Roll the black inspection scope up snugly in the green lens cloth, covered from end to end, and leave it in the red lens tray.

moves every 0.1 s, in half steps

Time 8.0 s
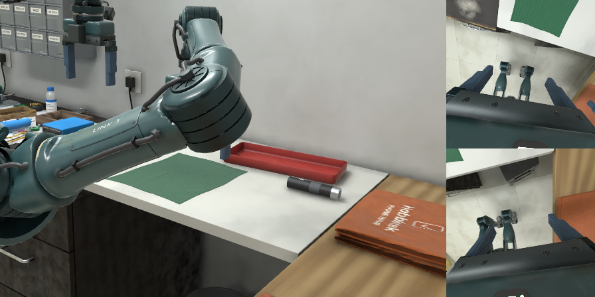C518 R492574472500600499585500448110e498536399 L430557536500600500586500448110e356516528

hold
B504500504
B516499513
B531498526
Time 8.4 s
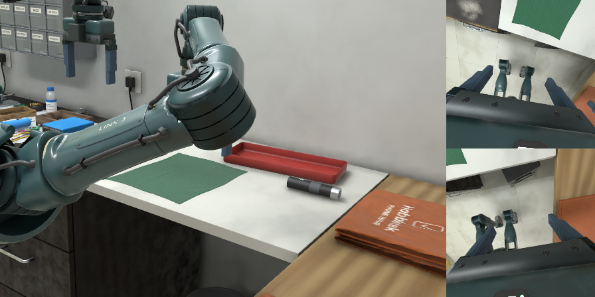C518 R492574475500600500586500449110e500536403 L430557538501600501586500450110e356516530

B545498538
B555499547
B561499551
B561499551
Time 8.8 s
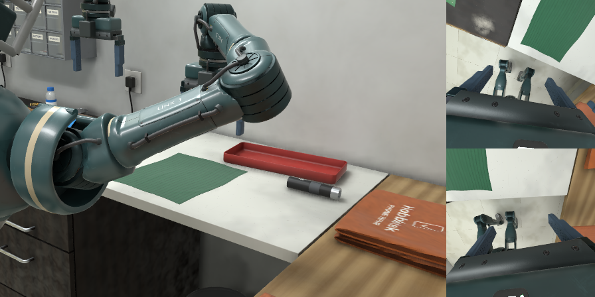C518 R499574513500600499592500462110e515536437 L428557567500600500593500463110e356516545

B556499547
B547499540
B534499530
B519499517
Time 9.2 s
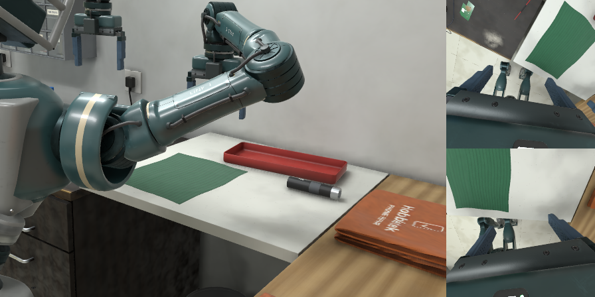C518 R499574541500600499596500472110e525536471 L423558587500600500596500473110e354516559

hold
hold
hold
hold
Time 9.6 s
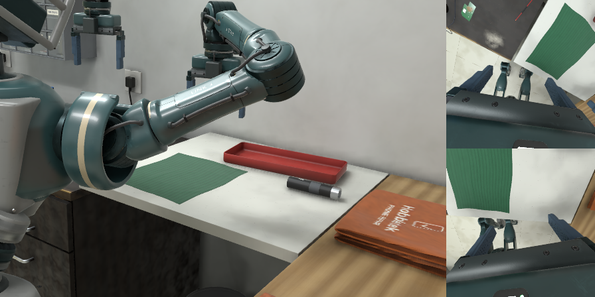C518 R499574541500600499596500472110e525536473 L423557587500600500596500473110e354516560

hold
hold
R518510506500514500460 L496500499
R541522514500532500460e514530507 L492500500
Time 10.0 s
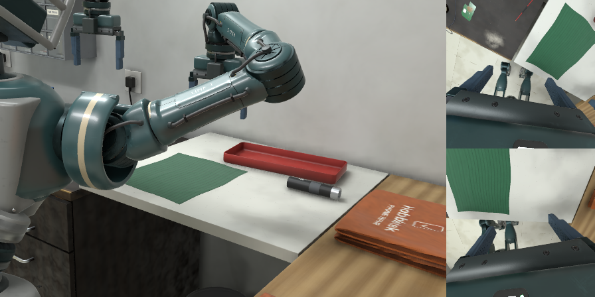C518 R500574542500600500595500469110e525536473 L423557587500600500596500473110e353516560

R570540523500554500460e522548511 L488500501
R593552529500572500460e522554511 L484500500
R606558534500584500466 L477500500
R611560537500588500500 L471500499
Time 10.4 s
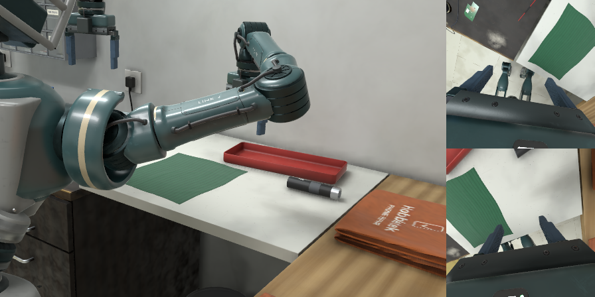C518 R518584548500600499570500429075e529546475 L419557587500600500596500473110e350515560

R613560536502588499500 L467500500
R613562536501588498500 L465500501
R613562536501590498500e503518543 L467500499
R614560538499590498500e499522552 L471500499
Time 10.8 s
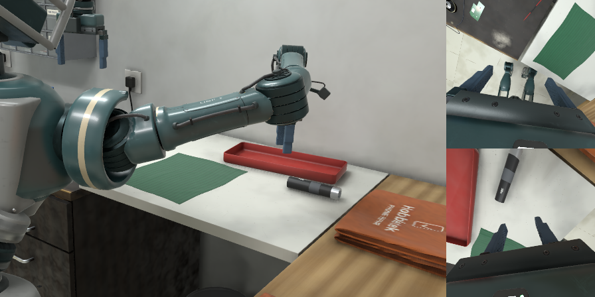C518 R544599556499600499506500400059e530549481 L412557587501600501596500473110e343515560

R609558537502586499500 L475500500
R602554535501580498500 L479500499
R582542528501564498500 L484500500
R555528521501544498500 L488500501
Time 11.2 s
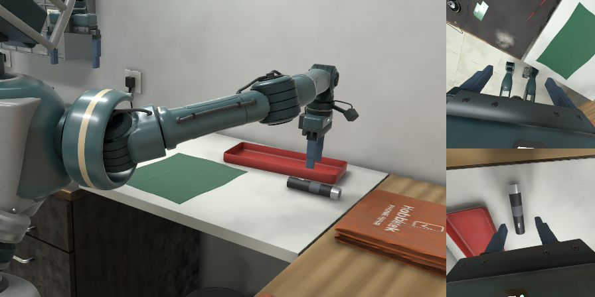C518 R562608562499600499459499409059e528553495 L408557587500600500596500473110e338515560

R528514513501522498500 L494500500
hold
hold
R500498500502500499500
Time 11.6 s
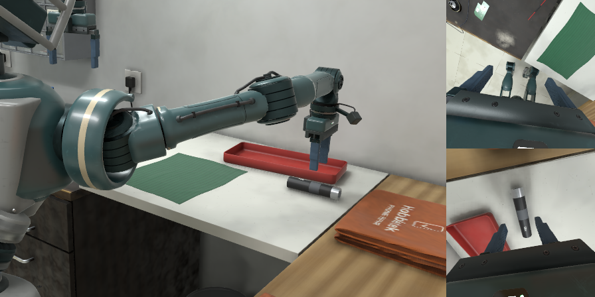C518 R565610563500600500450500413059e527554498 L407557587500600500596500473110e338515560

hold
hold
R498520499
R495542497498502501500
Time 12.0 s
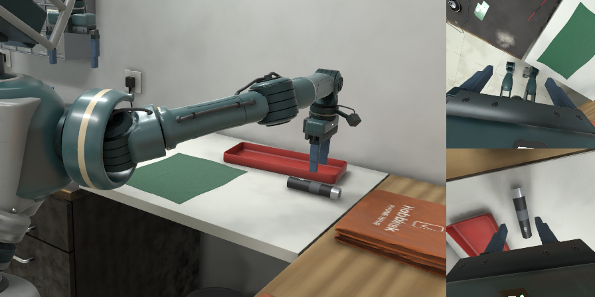C518 R565613563500600500450500414059e528554498 L407557587500600500596500473110e338515560

R495562495e508530492
R496568499
R498560499
R498544501
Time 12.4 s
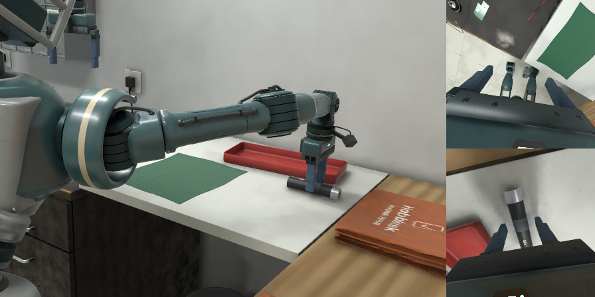C518 R564624562500600499449499414059e529560497 L407557587500600500596500473110e338515560

R500522500
hold
hold
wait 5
R500500500500500500464
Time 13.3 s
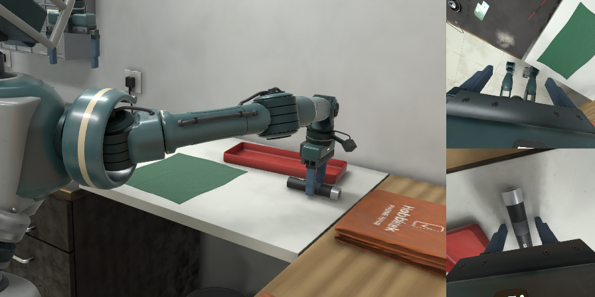C518 R564627562500600500449500414059e529561497 L407557587500600500596500473110e338515560

hold
hold
hold
hold
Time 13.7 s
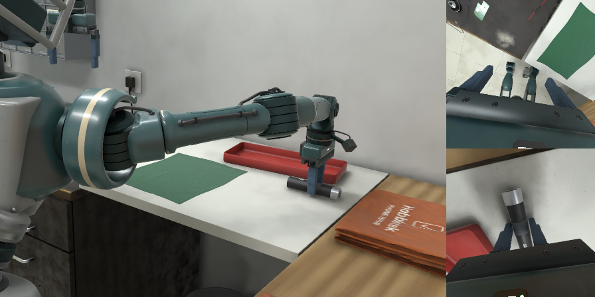C518 R564627562500600500449500414031e529561497 L407557587500600500596500473110e338515560

hold
hold
hold
R499488498500500500490
R498470499
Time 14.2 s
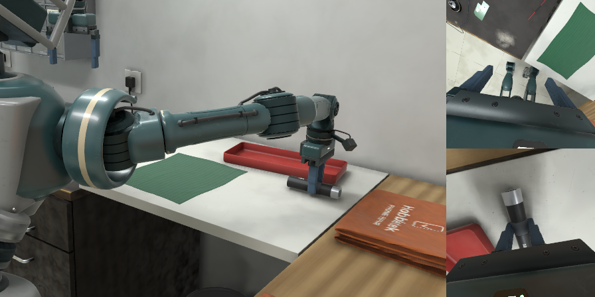C518 R564625562500600500449500414030e529561497 L407557587500600500596500473110e338515560

R487452506
R469444516500502500500
R446452529
R422474541500502500500
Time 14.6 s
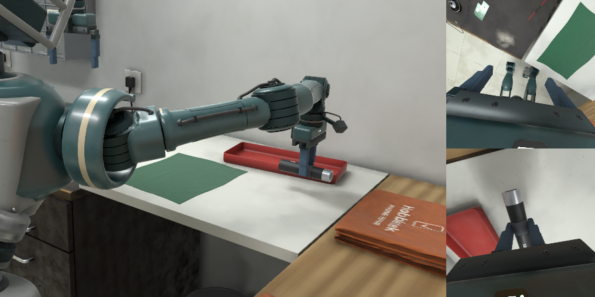C518 R558616565500600500448500414030e529557496 L407557587500600500596500473110e338515560

R409494547
R404500550500502500500e486482526
R403500548
R404498550501502502500
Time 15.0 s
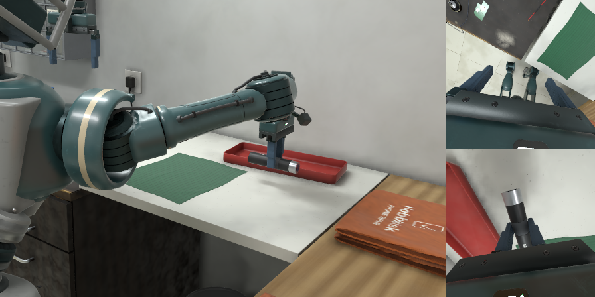C518 R536615576501600500447500415030e526554501 L407557587500600500596500473110e338515560

R406500550501502502500
R404500550500504500500
R403500548
R404498550
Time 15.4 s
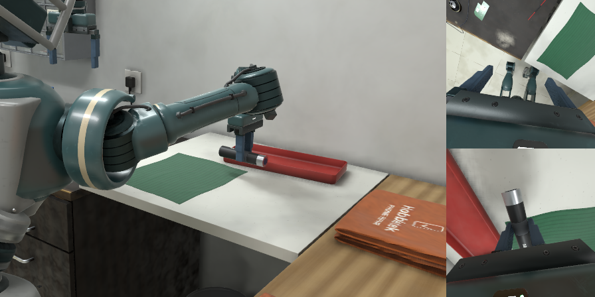C518 R518615585501600500445500416030e521552511 L407557587500600500596500473110e338515560

R404498550501502502500e462488553
R404498550e458488553
R407502547502502499500e456492553
R411508546502502499500
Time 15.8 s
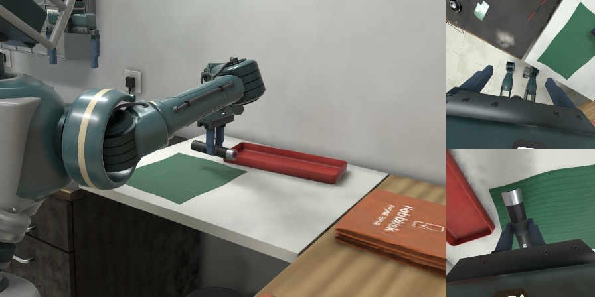C518 R499615596500600500444500417030e513550522 L407557587500600500596500473110e338515560

R429524537
R460546521
R487552507
R498542501
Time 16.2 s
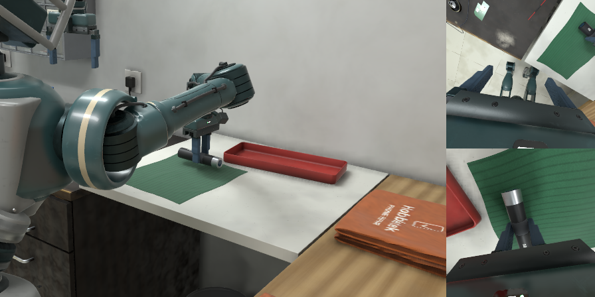C518 R489624601500600500444500417030e508554529 L407557587500600500596500473110e338515560

R500524500500500500500
R502510499
hold
hold
R500500500500500500510
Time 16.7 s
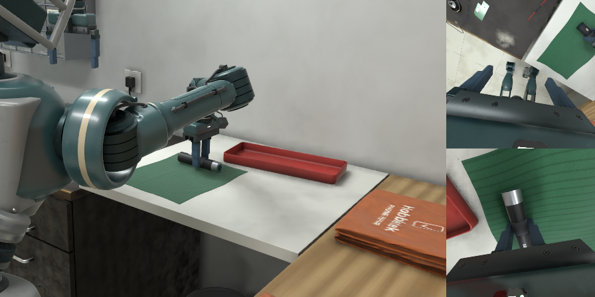C518 R489627601500600500444500417030e508555530 L407557587500600500596500473110e338515560

R500500500500500500505
hold
hold
R500496500
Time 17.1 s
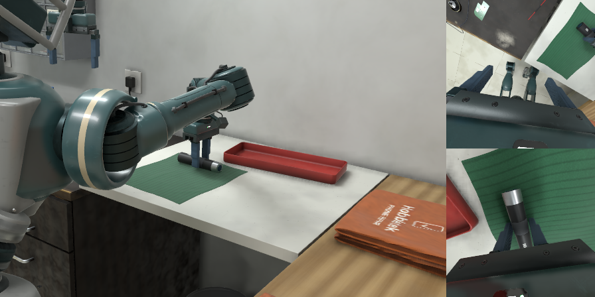C518 R489627601500600500444500417035e508555530 L407557587500600500596500473110e338515560

R500478500
R503460503
R514454521
R527462540
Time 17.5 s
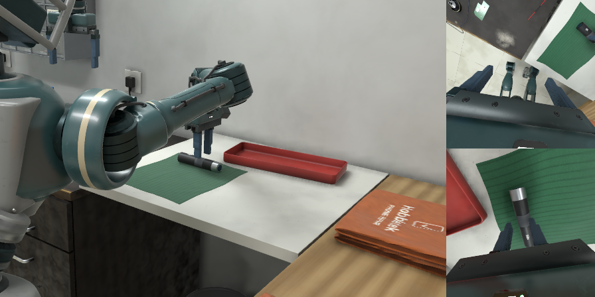C518 R491619604500600500444500417035e507553530 L407557587500600500596500473110e338515560

R534492551
R531522548
R520544528
R509548510
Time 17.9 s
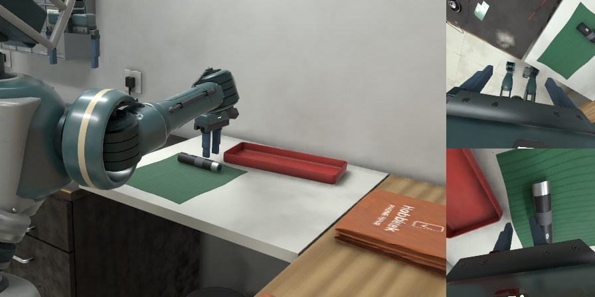C518 R496624611500600500444499417035e500558537 L407557587500600500596500473110e338515560

R502542501
R501530502
R500516500
R500506500
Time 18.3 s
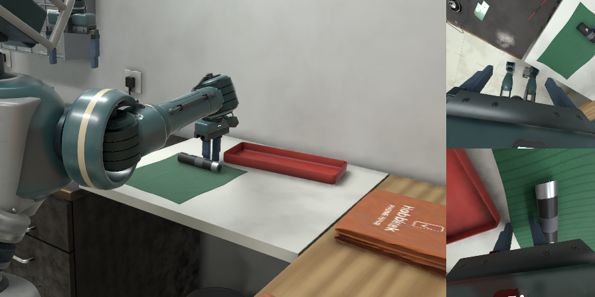C518 R496629611500600500444500417035e500562537 L407557587500600500596500473110e338515560

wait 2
R500508500500500500492
hold
R500510500500500500492
R500510500500500500492
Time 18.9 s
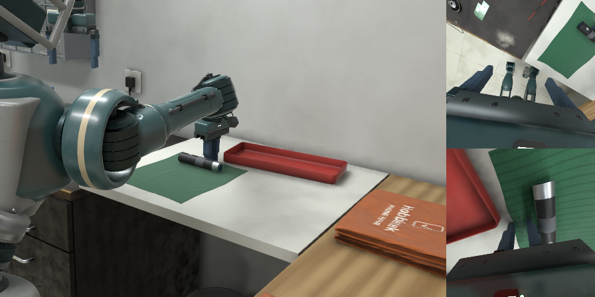C518 R496629611500600500444500417024e500562537 L407557587500600500596500473110e338515560

R500510500500500500492
R502510499500500500492
R502510499500500500493
R502510499499500498495
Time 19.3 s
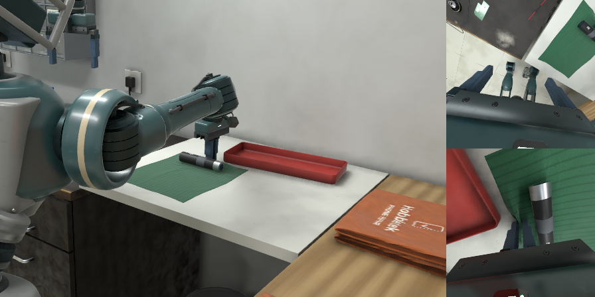C518 R496629611499600500444500417010e500562537 L407557587500600500596500473110e338515560

R500510500499500498496
R500506500
R499490496505500497500
R493472489511500493497e526460472
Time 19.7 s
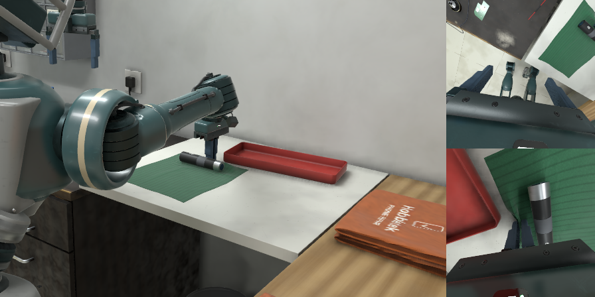C518 R496628611501600501444501417007e501561536 L407557587500600500596500473110e338515560

R486454479516500490500
R479450468519500487500
R472458458519500487500
R467468453519500487500
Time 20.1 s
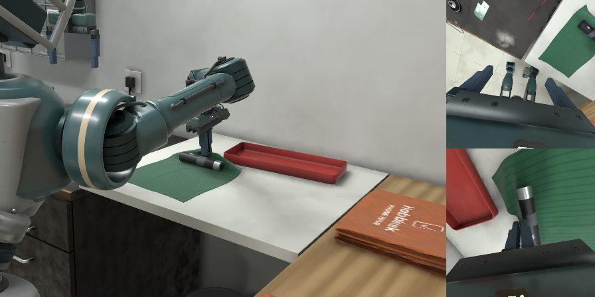C518 R492619605510598514445517419006e508549527 L407557587500600500596500473110e338516560

R464482450519500487500
R463496448519500487500
R463512448519500487500
R466520451517500487500
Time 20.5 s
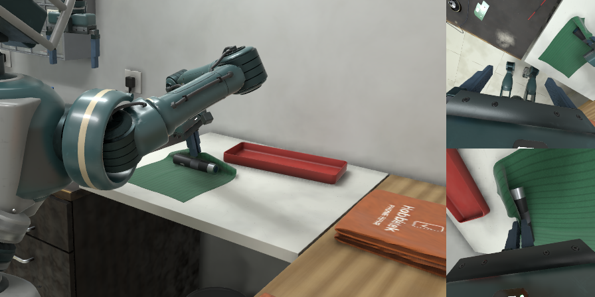C518 R484617594520594529447535422006e513543518 L407557587500600500596500473110e338516560

R470528458514500490500
R477528467511500493500
R487520481e506512500
hold
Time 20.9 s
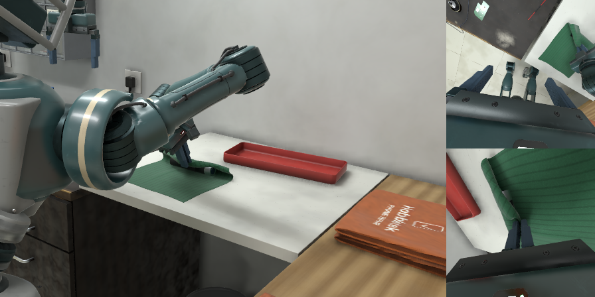C518 R480622587524590536450544426006e514543517 L407557587500600500596500473110e338515560

hold
hold
hold
hold
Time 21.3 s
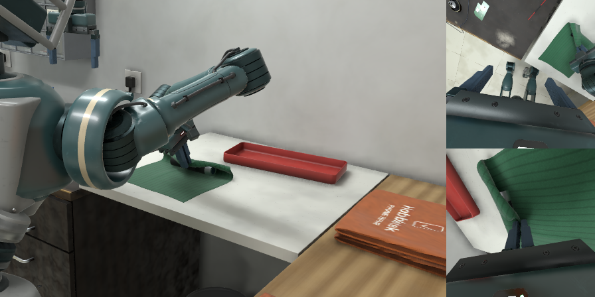C518 R480622587524590536449543426006e514544517 L407557587500600500596500473110e338515560

R500500500500500500523
hold
hold
hold
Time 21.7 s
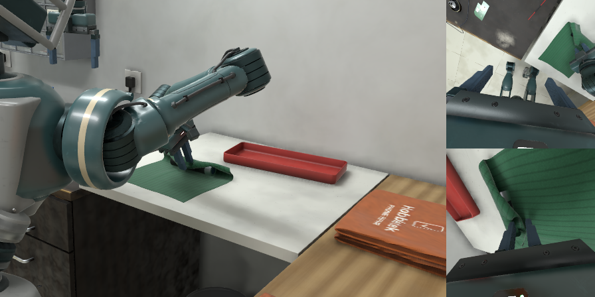C518 R480622587524590536449543426026e514544517 L407557587500600500596500473110e338515560

hold
R494498491496500501500
R483496476491498505500
R488482485483482505500
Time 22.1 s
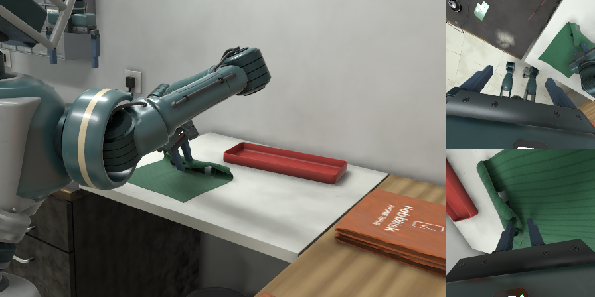C518 R479622586524591534449542425029e515544517 L407557587500600500596500473110e338515560

R507466511473458501500
R527466538470438496500
R537484554471426491500
R537500552477430492500
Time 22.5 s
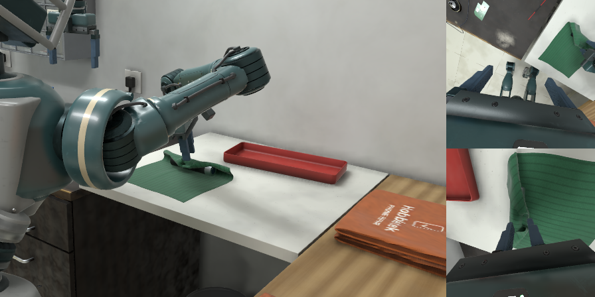C518 R481616589515596524477527406029e514544518 L407557587500600500596500473110e338515560

R529504540483446492500
R517512526491466496500
R510526516
R499532498499496498500
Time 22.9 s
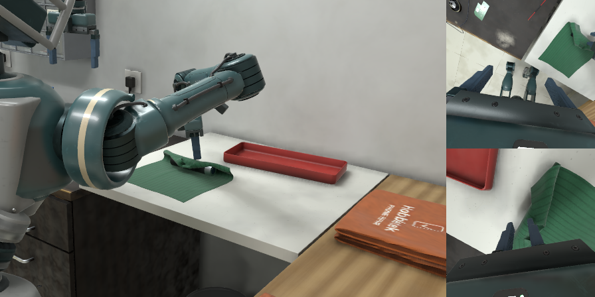C518 R486618597512598518511517402029e512548522 L407557587500600500596500473110e338515560

R484520477e502494493
R475520459
R472522456
R472522456
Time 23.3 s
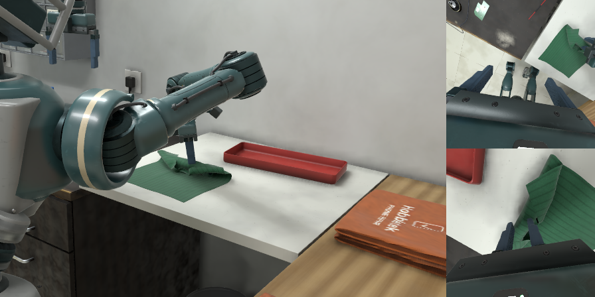C518 R482620591513597518512517402029e513546520 L407557587500600500596500473110e338516560

R472520456
R471520454499500502497
R471522454
R481508466
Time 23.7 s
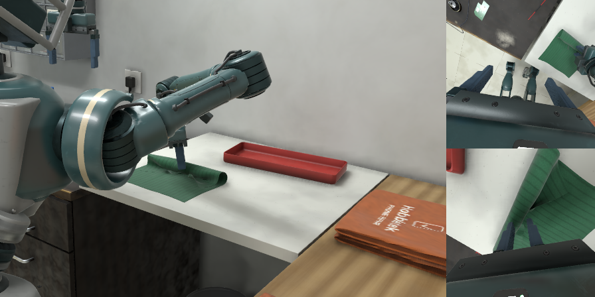C518 R476621583512597520512519402027e515545517 L407557587500600500596500473110e338516560

R492488486
R511474511484502508500
R523470533466502521500
R521480534467500523503
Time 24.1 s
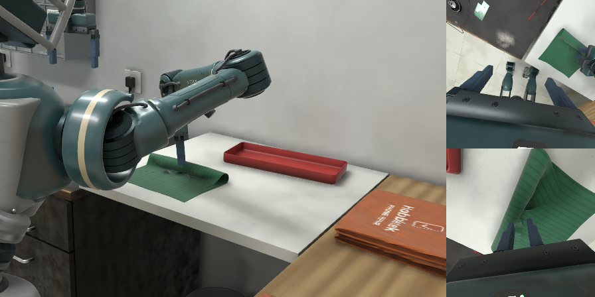C518 R477618583509599512510511401026e514546518 L407557587500600500596500473110e338516560

R511492518483498513500
R503498503
R500500500500500500500
hold
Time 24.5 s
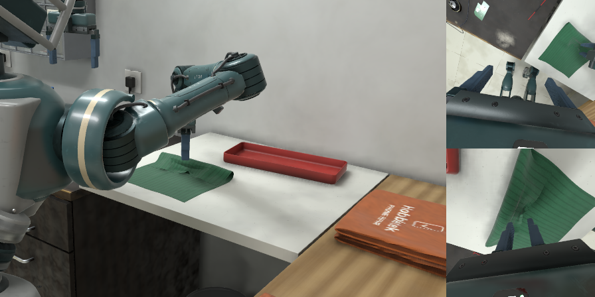C518 R479616586500600500510500401029e513547521 L407557587500600500596500473110e338515559

hold
hold
hold
hold
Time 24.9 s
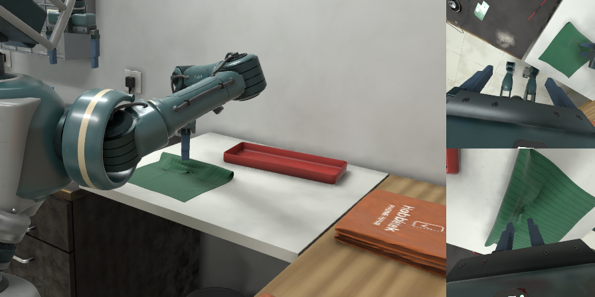C518 R479617586500600500510500401029e513547521 L407557587500600500596500473110e338515560

hold
R507502511489500507500
R516504521481500513500
R520506528476500517500
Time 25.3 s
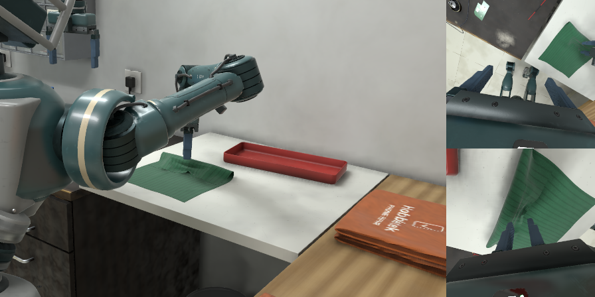C518 R480617588496600493510494401029e511549524 L407557587500600500596500473110e338515560

R517508526477500516500
R508520514484500510500e477520529
R504532507495500503500
R515528519507500496500
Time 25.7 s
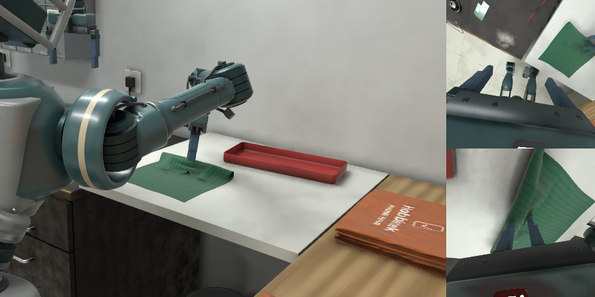C518 R483620592488598482511483402029e507554530 L407557587500600500596500473110e338515560

R529522538514500490500
R538520548522500482500
R535514545527500478497
R514514513533500475500
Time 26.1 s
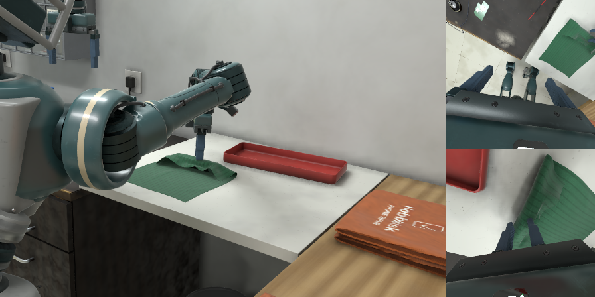C518 R488621601498600496510497401027e506553530 L407557587500600500596500473110e338515560

R488514478533500477500
R472520456528500482500
R469522452522500488500
R469522452513500493500e516482473
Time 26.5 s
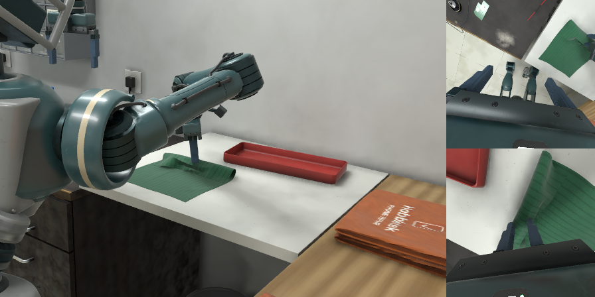C518 R484621595511598517511516402027e512547522 L407557587500600500596500473110e338516560

R468522451e509486481
R468524449e505492488
R471520454496500501503
R482500472
